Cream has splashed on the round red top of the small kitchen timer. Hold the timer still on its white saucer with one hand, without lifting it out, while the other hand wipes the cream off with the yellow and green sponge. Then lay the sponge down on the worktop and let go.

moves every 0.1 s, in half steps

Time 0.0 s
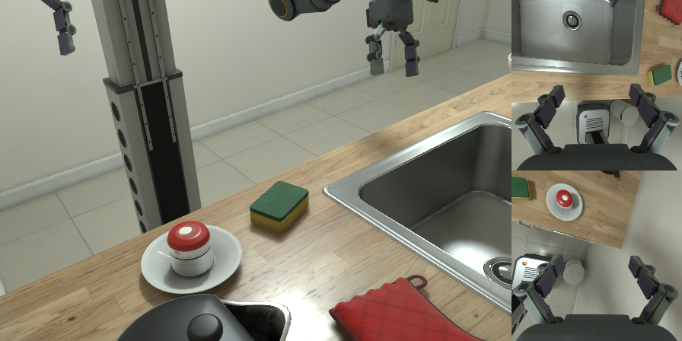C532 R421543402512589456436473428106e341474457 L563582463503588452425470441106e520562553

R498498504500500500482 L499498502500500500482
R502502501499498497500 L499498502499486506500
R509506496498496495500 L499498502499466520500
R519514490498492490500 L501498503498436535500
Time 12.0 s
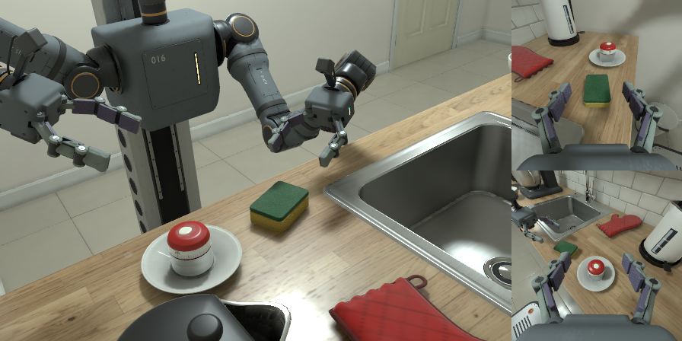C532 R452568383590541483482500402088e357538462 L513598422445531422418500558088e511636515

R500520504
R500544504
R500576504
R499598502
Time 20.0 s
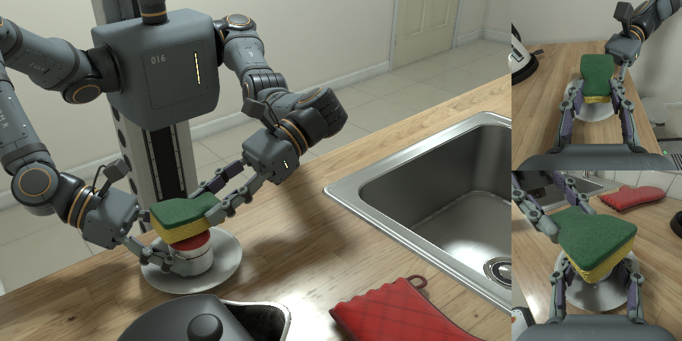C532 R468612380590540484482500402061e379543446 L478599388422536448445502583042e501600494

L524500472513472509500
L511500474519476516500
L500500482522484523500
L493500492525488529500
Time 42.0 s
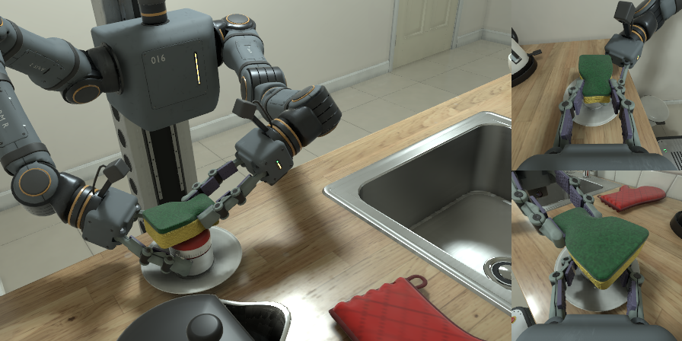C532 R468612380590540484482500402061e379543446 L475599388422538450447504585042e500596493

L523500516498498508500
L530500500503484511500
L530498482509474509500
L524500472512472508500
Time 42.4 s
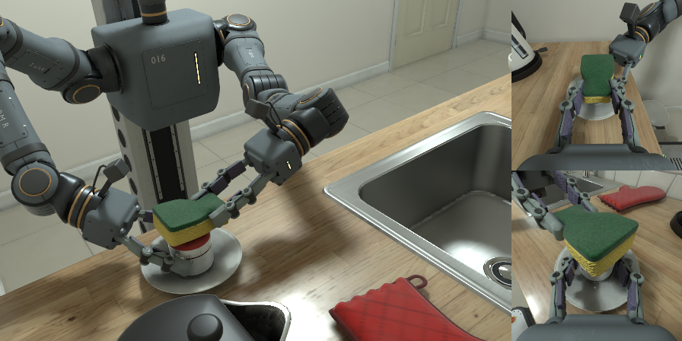C532 R468612380590540484482500402061e379543446 L479599387424535445441500581042e501601494

L509498471512478502500
L492498476510488498500
L475496492504502493500
L466498509497516489500
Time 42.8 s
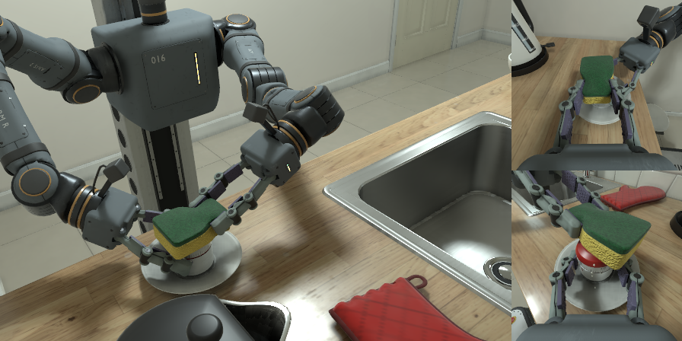C532 R468612380590540484482500402061e379543446 L478598383427538443437496577042e500596493

L466500530490526488500
L476500542487530491500
L493502544488524496500
L509502534492514503500
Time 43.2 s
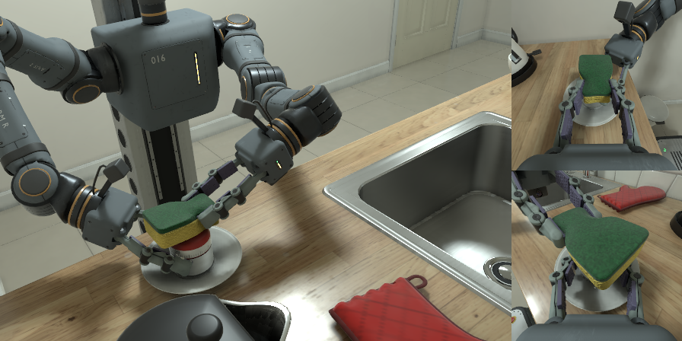C532 R468612380590540484482500402061e379543446 L475599388422538450447504585042e500596493

L523500516496498507500
L530500500503484511500
L530498482509474509500
L524500472513472509500
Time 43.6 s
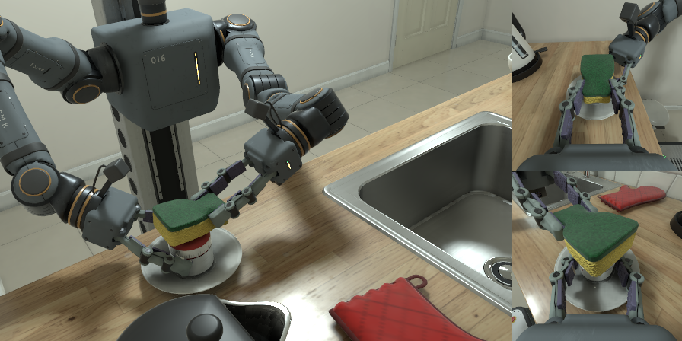C532 R468612380590540484482500402061e379543446 L479599387424535445442500581042e501601494

L509498469512478504500
L492498476510488498500
L475496492502502492500
L465498511497516489500
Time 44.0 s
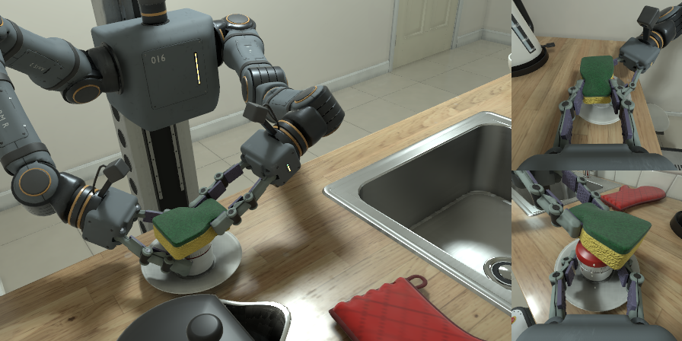C532 R468612380590540484482500402061e379543446 L478598383427538443437496578042e500596493

L466500530490526488500
L476496542487530491500
L493474539
L514450530493508501500
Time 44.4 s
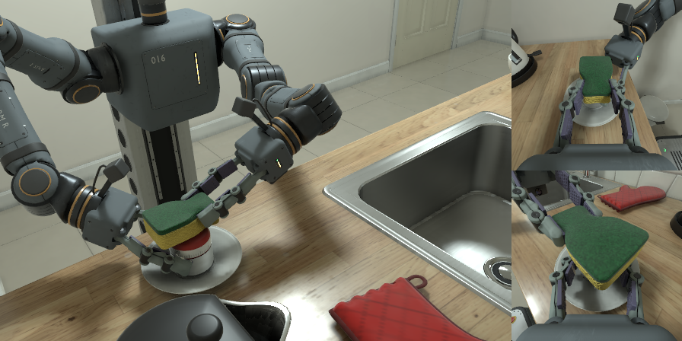C532 R468612380590540484482500402061e379543446 L475597387422539450447504585042e500595493

L548430525495492506500
L577428529495480509500
L602448542496472512500
L609472554496470512500
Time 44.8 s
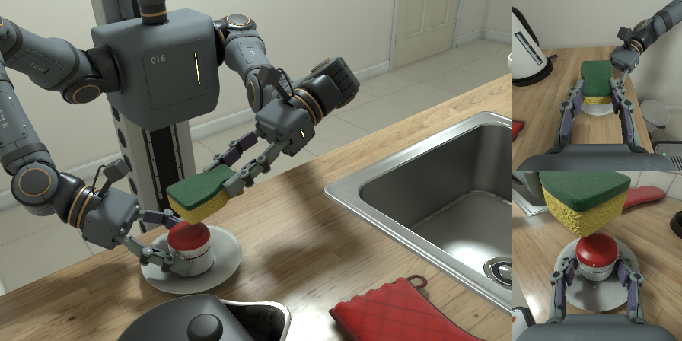C532 R468612380590540484482500402061e379543446 L487587391426534442439503579042e503600494

L583490548497476510500
hold
hold
hold
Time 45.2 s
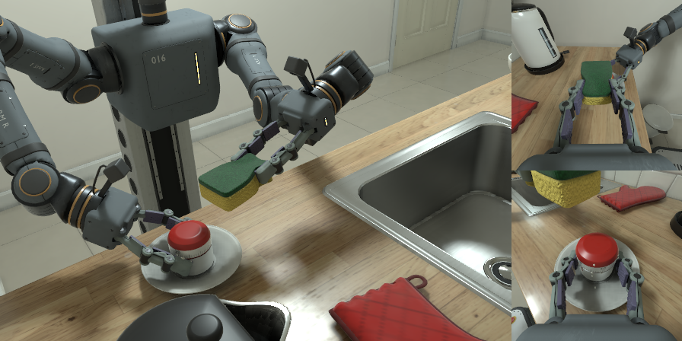C532 R468612380590540484482500402061e379543446 L495587396430531436433502574042e506609497

L502498505
hold
hold
hold
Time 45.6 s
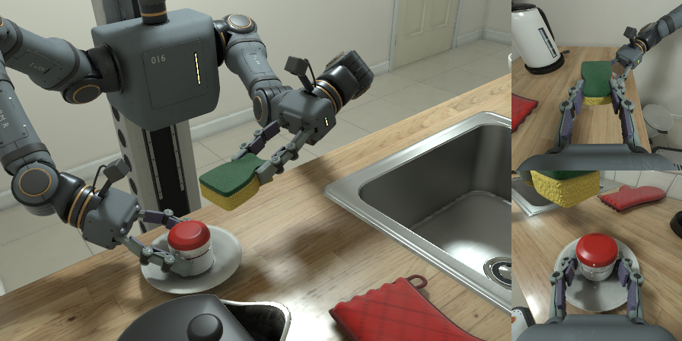C532 R468612380590540484482500402061e379543446 L495587396430531436433502574042e506610498

L510504516500494500500
L521514533500488500500
L536530557500482500500
L545548573501482503500
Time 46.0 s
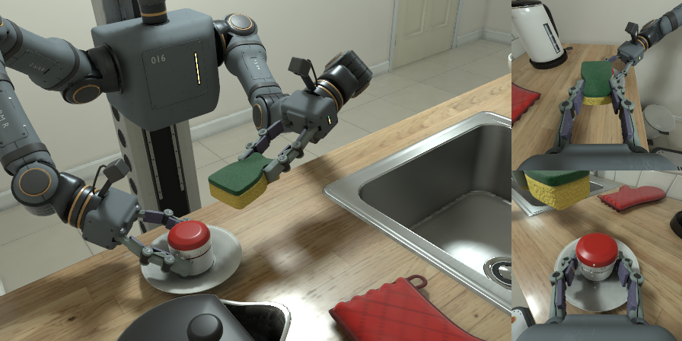C532 R468612380590540484482500402061e379543446 L498590401434531431428502570042e506615500

L550566582501482503500
L548580581501484503500
L540586570502486501500
L532586555502488501500
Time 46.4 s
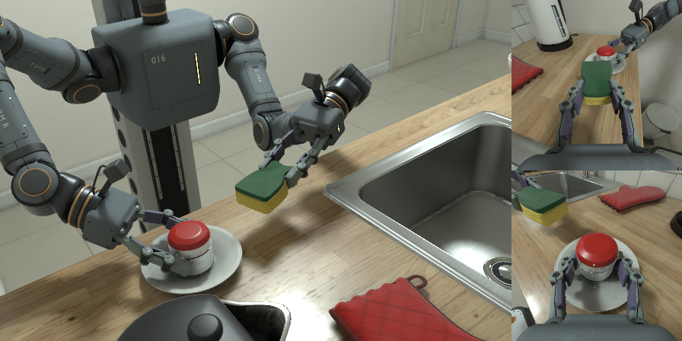C532 R468612380590540484482500402061e379543446 L506601412440531426422500563042e505631508

L521578538502490501500
L512570524
L506554514500496500500
L505540507500496500500
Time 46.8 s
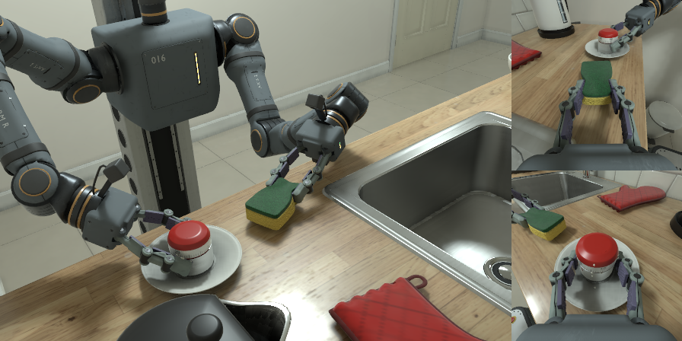C532 R468612380590540484482500402061e379543446 L508612416443531424420500560042e503639515

hold
L501510503
hold
hold
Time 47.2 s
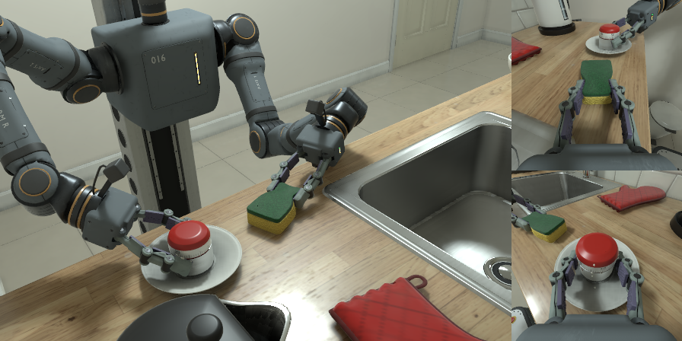C532 R468612380590540484482500402061e379543446 L508614416444531423419500559042e502641517

L501500503
hold
hold
hold
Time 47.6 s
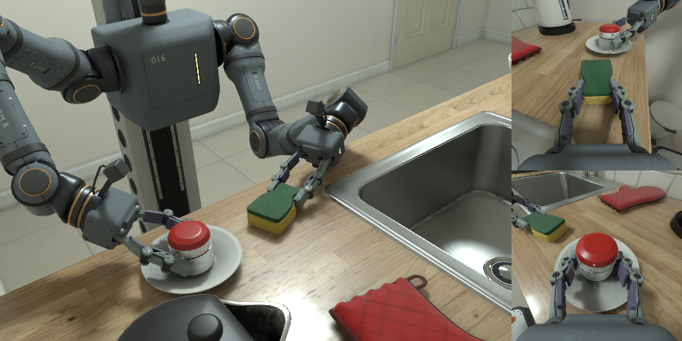C532 R468612380590540484482500402061e379543446 L508614416444531423419500559042e502641517

R501498503500500500527 L501498503500500500540
L501498503500500500540
L501498503500500500540
L501498503500500500536
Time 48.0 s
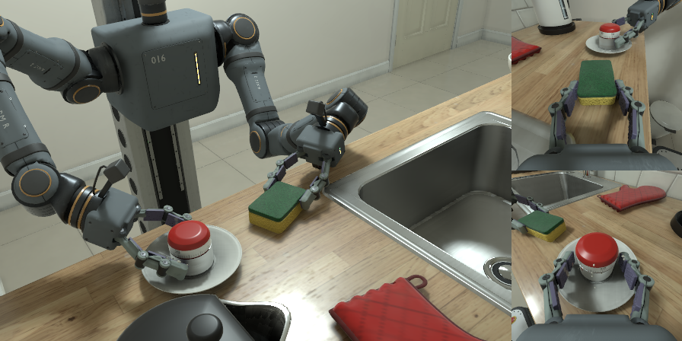C532 R468613380590540484482500402084e379543446 L508614416444531423419500559068e502641517

hold
hold
hold
hold
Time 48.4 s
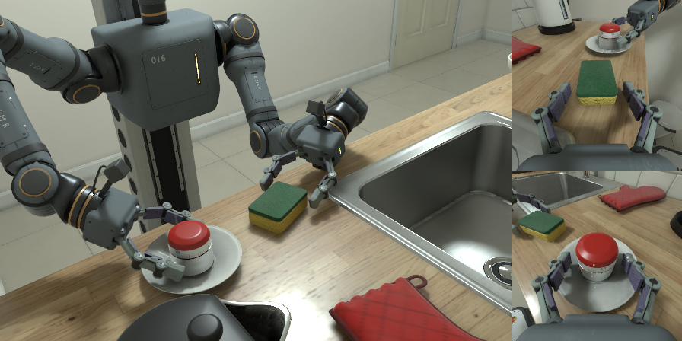C532 R468613380590540484482500402088e379543446 L508614416444531423419500559088e502641517

R494494503 L500490504
R481486506 L500476504
R464472508 L505454512
R446452513 L512430520
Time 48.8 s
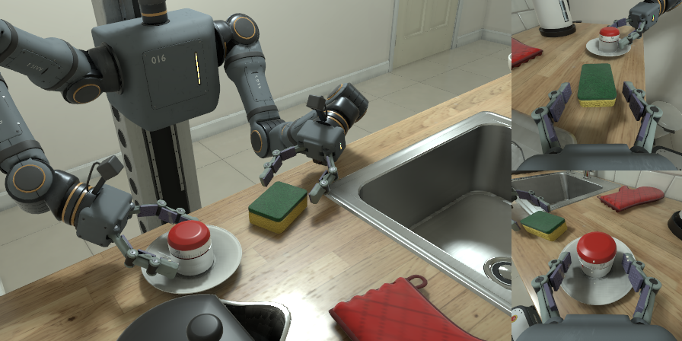C532 R465611381590540484482500402088e376543447 L508611416444531423419500559088e503640516

R431430516 L519410532
R419406517 L529394544
R420398519 L532396551
R429402515 L533408549
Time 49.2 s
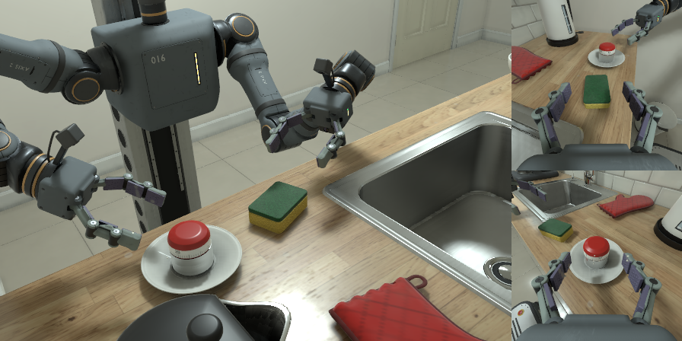C532 R454597383590540483482500402088e357547453 L512596422444531423419500559088e510635514

R448424514 L527432539
R469452508 L518460525
hold
hold
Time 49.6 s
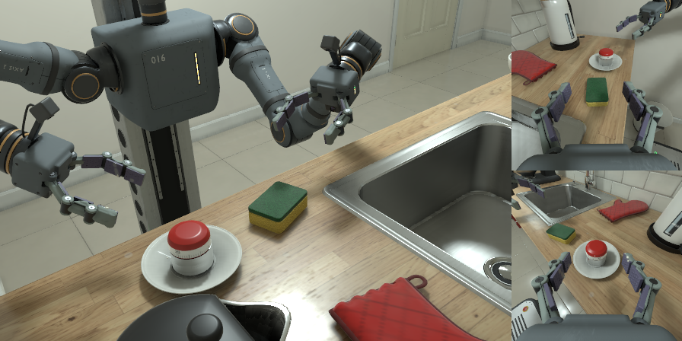C532 R449590384590540484482500402088e349552457 L515589426444531423419500559088e517632515

hold
hold
hold
hold
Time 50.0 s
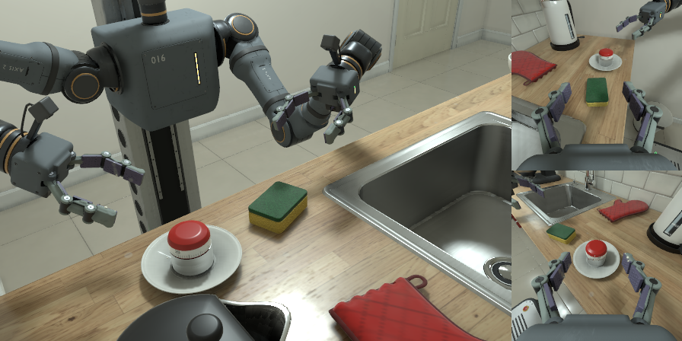C532 R449590384590540484482500402088e348552457 L515589426444531423419500559088e517632515

hold
hold
hold
hold
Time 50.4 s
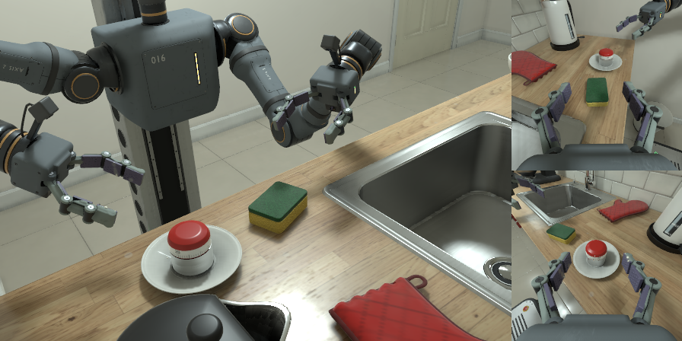C532 R449590384590540484482500402088e348552457 L515589426444531423419500559088e517632515

hold
hold
hold
hold
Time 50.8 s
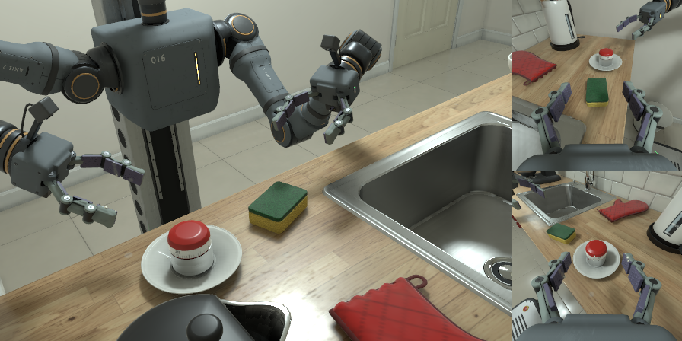C532 R449590384590540484482500402088e348552457 L515589426444531423419500559088e517632515

hold
hold
hold
hold
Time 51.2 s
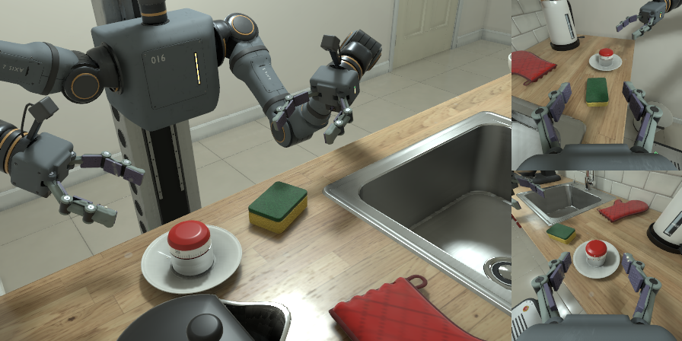C532 R449590384590540484482500402088e348552457 L515589426444531423419500559088e517632515

done
